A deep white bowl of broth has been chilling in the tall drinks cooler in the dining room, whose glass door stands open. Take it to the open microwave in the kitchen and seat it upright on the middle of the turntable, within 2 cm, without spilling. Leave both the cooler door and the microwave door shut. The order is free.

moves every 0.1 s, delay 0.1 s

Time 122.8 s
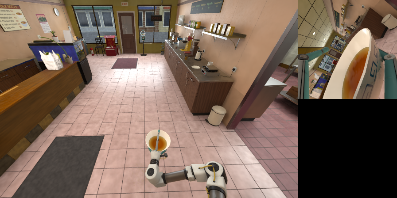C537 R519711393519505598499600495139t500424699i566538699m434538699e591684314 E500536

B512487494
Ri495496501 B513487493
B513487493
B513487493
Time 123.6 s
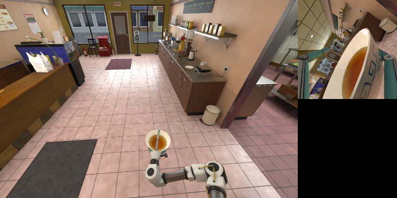C536 R519711393519505598499600495140t500424699i566538700m434538699e590684314 E500536

B512487494
B512487493
B512487493
B512488493
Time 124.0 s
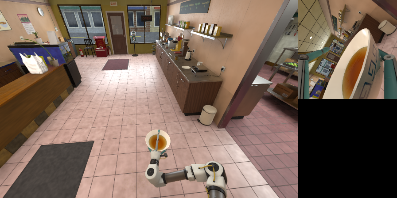C536 R519711393519505598499600495140t500424699i566538700m434538699e590684314 E500536

B512488494
B513488494
B512488494
B512488493
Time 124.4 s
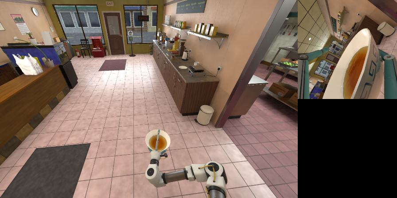C536 R519711393519505598499600495140t500424699i566538700m434538699e591684314 E500536

B512488493
Ri495496500 B512488494
Rm506495501 B511488494
B511488494
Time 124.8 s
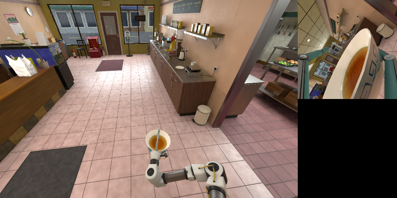C537 R519711393519505598499600495139t500424699i566538699m434538699e591684314 E500536

Ri495496501 B512488494
B512488494
Rm505495502 B511489494
Ri495496502 B511489494
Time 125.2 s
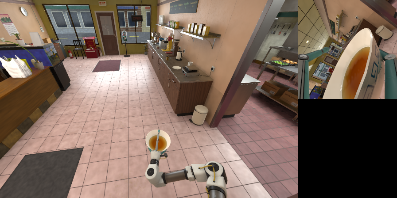C537 R519711393519505598499600495139t500424699i566538699m435538699e591684314 E500536

B511489494
B511489494
B510489494
Rm506496501 B510489494
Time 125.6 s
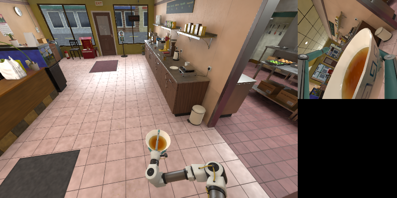C537 R519711393519505598499600495139t500424699i566538699m434537700e591684314 E500536

B510489495
B511490495
B511490494
B510490494
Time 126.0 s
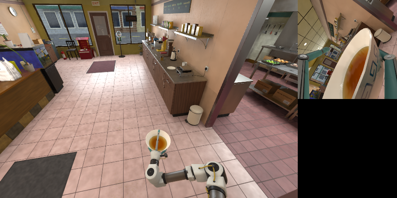C537 R519711393519505598499600495139t500424699i566538699m434538700e591684314 E500536

Rm505496500 B510490495
Ri494495501 B510490495
Rm505497500 B509490495
Ri494495502m505497501 B509490495
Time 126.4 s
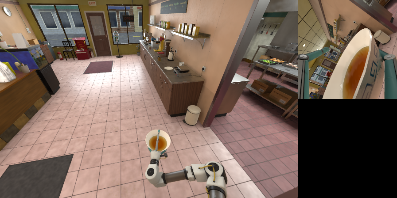C537 R519711393519505598499600495139t500424699i566538699m434538699e591684314 E500536

B509490495
B509491495
Ri495496501 B509491495
B509491495
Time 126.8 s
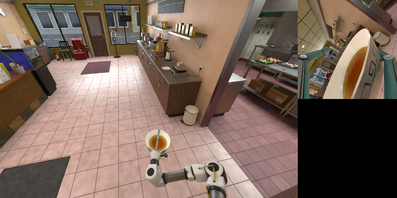C537 R519711393519505598499600495139t500424699i565537700m434539699e591684314 E500536

Rm505495502 B509491496
B509492496
Ri496497501m506495502 B508492495
B508492495
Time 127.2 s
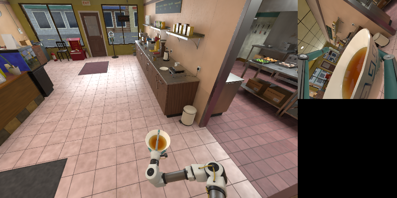C537 R519711393519505598499600495139t500424699i565537700m433538699e591684314 E500536

B508492496
B508492496
B507492496
B507492496
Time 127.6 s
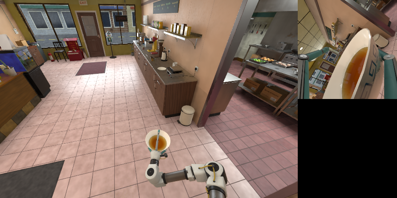C537 R519711393519505598499600495139t500424699i566538700m434538700e591684314 E500536

B507493496
B507493496
Rm507495501 B507493497
Ri496497500 B507493497
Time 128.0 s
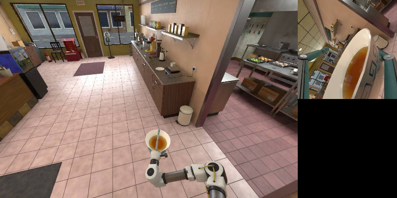C537 R519711393519505598499600495139t500424699i566538700m434538700e591684314 E500536

B507494497
B506494496
Ri495497501 B506494496
Rm505496501 B506494497
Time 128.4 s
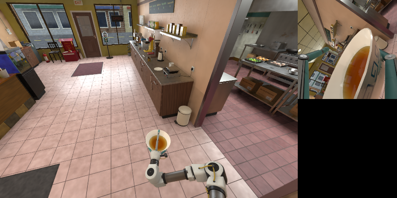C537 R519711393519505598499600495139t500424699i566538699m435538699e591684314 E500536

B505494498
Ri495496502 B505495497
B505495497
Rm504496501 B505495497
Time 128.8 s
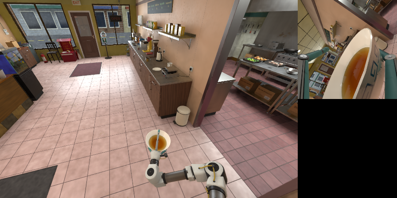C536 R519711393519505598499600495139t500424699i567539699m435538699e591684314 E500536

B505495498
B505496498
Ri494495501 B504496498
B504496498
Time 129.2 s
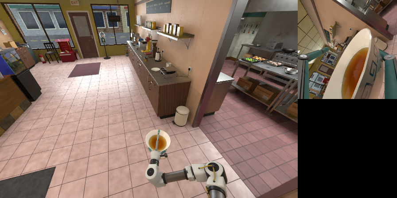C537 R519711393519505598499600495140t500424699i566539699m434538699e591684314 E500536

B504496498
B503496498
Ri495496502 B503496498
B503497498
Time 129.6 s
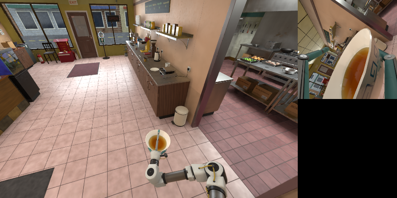C537 R519711393519505598499600495139t500424699i566538699m434538699e591684314 E500536

Rm505497502 B503497498
B503497499
B503498499
Ri495495501 B502498499
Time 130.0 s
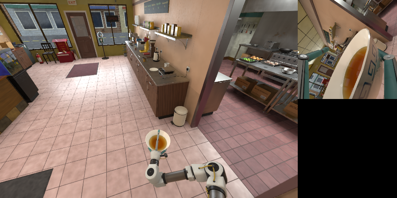C536 R519711393519505598499600495140t500424699i566538700m433539700e591684314 E500536

Rm506495501 B502498499
B502498499
Ri495496501
Rm506495501 B501499499
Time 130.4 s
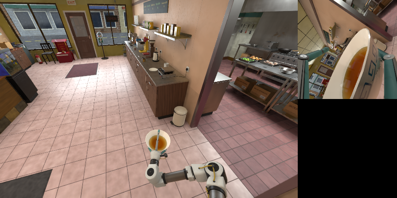C537 R519711393519505598499600495139t500424699i566537700m434538700e591684314 E500536

hold
Ri495497501 B501499499
hold
hold
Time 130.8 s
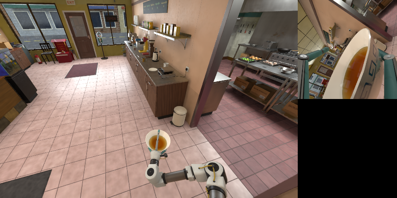C537 R519711393519505598499600495139t500424699i566538700m434538700e591684314 E500536

hold
B501500500
Rm505496500 B502500498
B504500497
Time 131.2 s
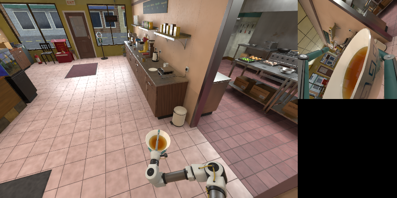C536 R519711393519505598499600495139t500424699i566538700m434538700e591684314 E500536

B506501496
Ri495497500 B507501495
B508501493
Rm505496502 B509501493
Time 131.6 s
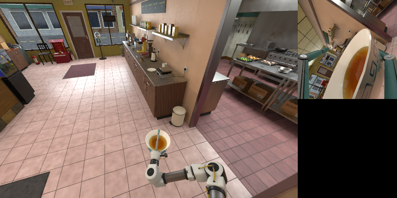C537 R519711393519505598499600495139t500424699i565538699m434538699e591684314 E500536

B509501492
Ri496496501 B510501492
B510501492
Rm506496501 B510501492
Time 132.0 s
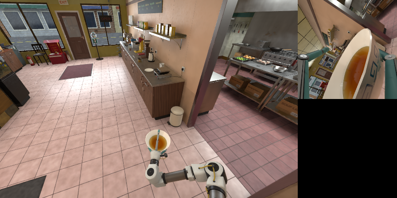C536 R519711393519505598499600495139t500424699i566538699m434538699e591684314 E500536

Ri496496502 B510501492
B510501492
B509501492
B508501493
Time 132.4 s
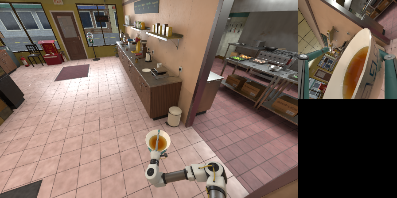C537 R519711393519505598499600495140t500424699i567539699m435538699e591684314 E500536

B507501494
Ri494495501 B506501495
Rm505495501 B505501497
Ri494495502 B504500498
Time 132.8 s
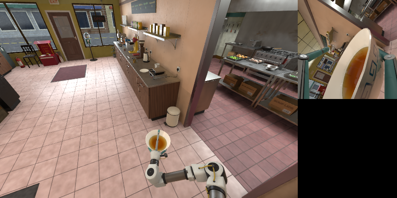C537 R519711393519505598499600495139t500424699i566538699m435538699e591684314 E500536

hold
Rm505496502
B501500499
Ri495496501 B503501497
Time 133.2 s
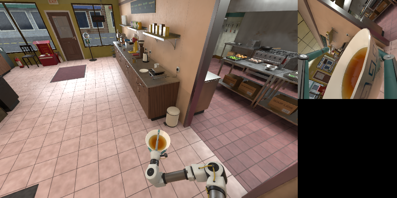C537 R519711393519505598499600495140t500424699i566538700m433538700e591684314 E500536

B504501496
B506501495
B507501494
Rm506495501 B508501493
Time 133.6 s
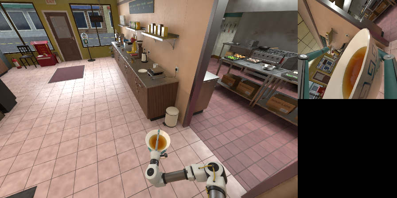C536 R518711393519505598499600495140t500424699i566538700m433538700e591684314 E500536

B509501493
B510501492
B510501492
B510501492
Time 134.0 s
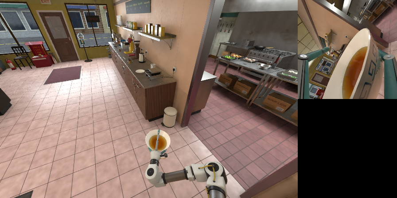C537 R519711393519505598499600495139t500424699i566538700m434538700e591684314 E500536

Rm506496500 B511501492
Ri495497500 B510501492
B509501492
B508501493
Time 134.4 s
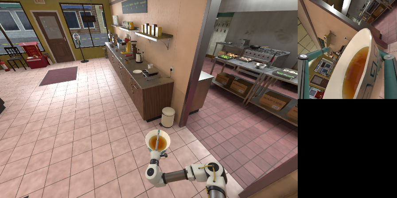C537 R519711393519505598499600495139t500424699i566538699m434538699e591684314 E500536

B508501494
B506501495
B505501496
Ri495496502m505497502 B504500498
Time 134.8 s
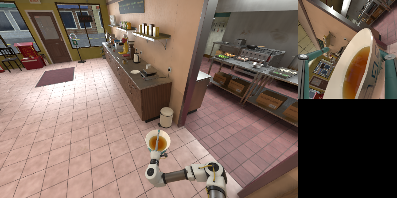C537 R519711393519505598499600495139t500424699i566538699m435538699e591684314 E500536

B502500499
Ri495496502m505496502
B501500499
B503500497
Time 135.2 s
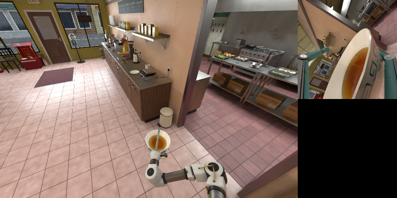C537 R519711393519505598499600495140t500424699i566538699m434539699e591684314 E500536

B504501496
B506501496
B507501495
Rm505495501 B508501493
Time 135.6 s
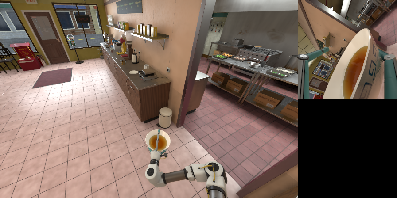C536 R519711393519505598499600495140t500424699i566538700m434539700e591684314 E500536

B509501492
B510501492
B510501492
Ri495495501 B510501492
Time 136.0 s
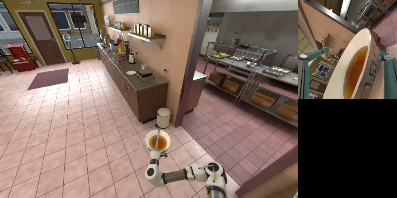C537 R518711393519505598499600495140t500424699i566538700m434538699e591684314 E500536

B510501492
Rm506495501 B510501492
B510501492
B509501493
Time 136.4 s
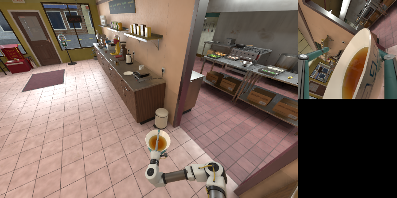C537 R519711393519505598499600495139t500424699i566537699m434538699e591684314 E500536

B508501494
Rm505496501 B507501495
Ri495497501 B506501495
B504501496
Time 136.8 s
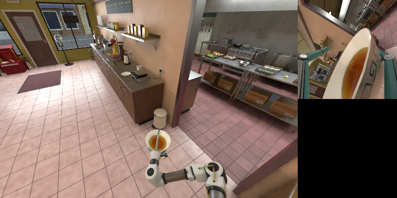C537 R519711393519505598499600495139t500424699i566537699m434538699e591684314 E500536

hold
B501500499
hold
B502500498
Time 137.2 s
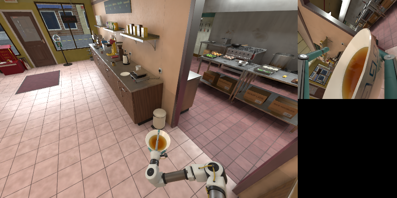C536 R519711393519505598499600495139t500424699i566538699m434538699e591684314 E500536

B504500497
Rm505496501 B505500496
B506501496
B507501494
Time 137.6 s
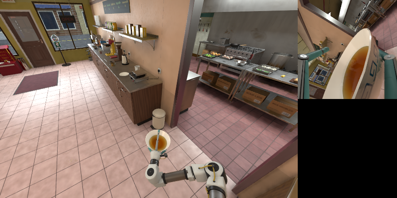C537 R519711393519505598499600495139t500424699i566538699m434538699e591684314 E500536

B509501493
Rm505497501 B509501493
Ri496496501 B510501492
B510501492
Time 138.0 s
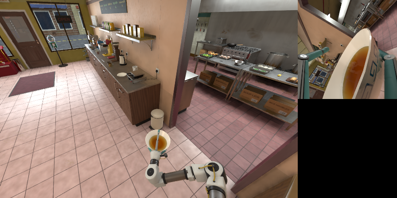C537 R519711393519505598499600495139t500424699i566538699m434538699e591684314 E500536

B510501492
B510501492
B510501492
B510501492
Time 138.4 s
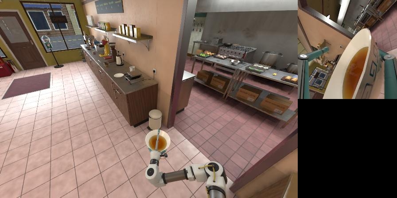C536 R519711393519505598499600495139t500424699i566538699m434539699e591684314 E500536

Rm505495501 B509501493
Rm505495502 B508501494
B506501495
B505501496
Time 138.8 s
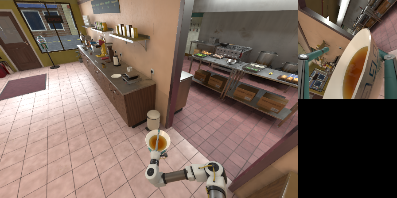C537 R519711393519505598499600495140t500424699i566538699m434538700e591684314 E500536

B504501497
B502500498
hold
B501500499
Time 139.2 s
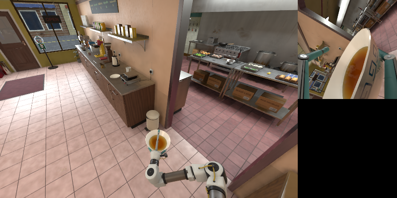C537 R519711393519505598499600495140t500424699i566538699m434538700e591684314 E500536

Ri495497501 B503501498
B504501497
Rm506495500 B505501496
B506500494
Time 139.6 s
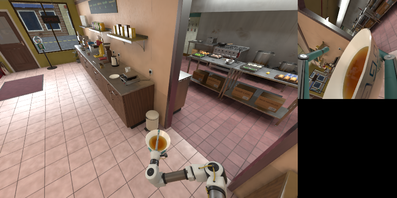C537 R519711393519505598499600495140t500424699i566539699m434538700e591684314 E500536

B508501493
B509501493
B510501493
Ri495496501 B510501492
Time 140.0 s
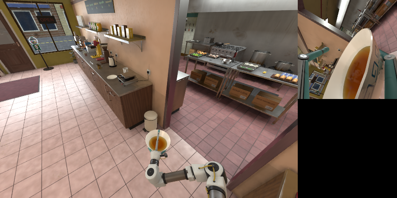C537 R519711393519505598499600495139t500424699i566539699m435537699e591684314 E500536

Rm505496502 B510501492
B510501492
Ri496496502m505496502 B510501492
B510501492
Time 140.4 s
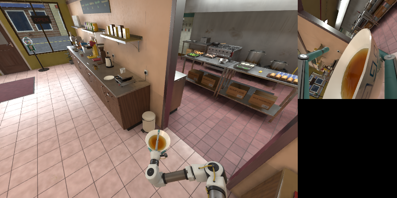C537 R519711393519505598499600495139t500424699i566538699m434538699e591684314 E500536

B509501493
Ri495495501 B508501494
B506501494
B505501495
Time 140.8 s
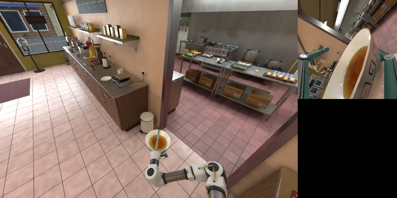C537 R519711393519505598499600495140t500424699i566538700m434538700e591684314 E500536

B504501497
B503500498
hold
Rm506496501 B501500499
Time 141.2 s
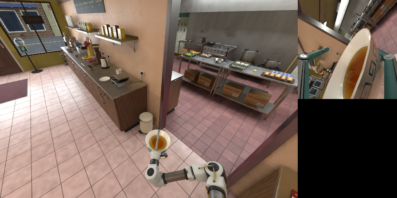C537 R519711393519505598499600495139t500424699i566538700m434538700e591684314 E500536

B502500499
B504501497
B505501496
B506501495
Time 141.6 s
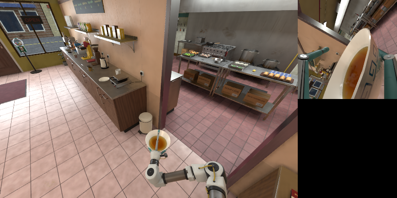C536 R518711393519505598499600495139t500424699i566538700m434538700e591684314 E500536

Ri495497501 B508501494
B509501493
B510501492
B510501492
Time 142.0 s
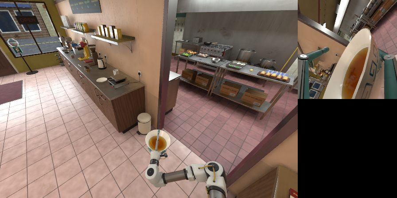C537 R519711393519505598499600495139t500424699i566538700m434538700e591684314 E500536

B510501492
B510501492
B510501492
Ri495496500 B510501492
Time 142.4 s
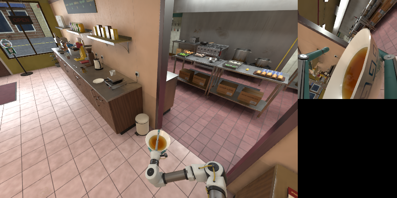C536 R518711393519505598499600495139t500424699i566538700m434538700e591684314 E500536

B509501492
Rm505495500 B508501493
B506501495
B505501496
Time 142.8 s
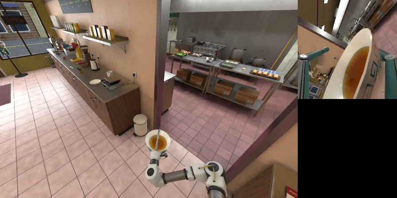C537 R518711393519505598499600495139t500424699i566538699m435538699e591684314 E500536

Ri495497502m504496501 B504500497
B503500498
hold
Rm504496502 B501500499
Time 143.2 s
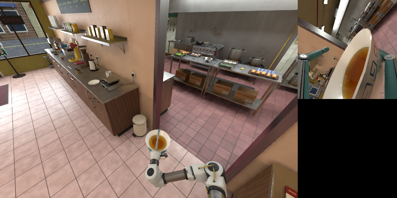C537 R518711393519505598499600495139t500424699i566539699m434538699e591684314 E500536

Ri495496502 B502500498
Rm505496502 B504501497
Ri495495501 B505501496
B506501495
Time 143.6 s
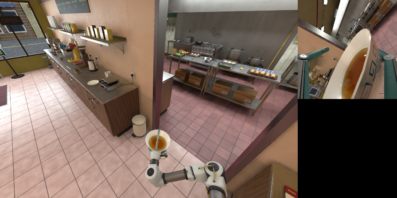C536 R518711393519505598499600495140t500424699i566539700m433538699e591684314 E500536

B508501494
Rm506495501 B509501493
Ri496496501 B510501492
Rm507495501 B510501492
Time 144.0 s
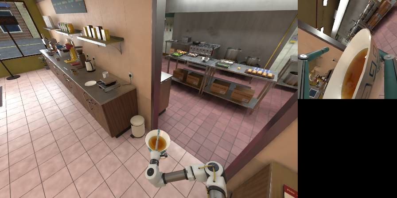C537 R518711393519505598499600495139t500424699i565538700m433538699e591684314 E500536

Rm506496501 B510501492
B510501492
B510501492
B510501492
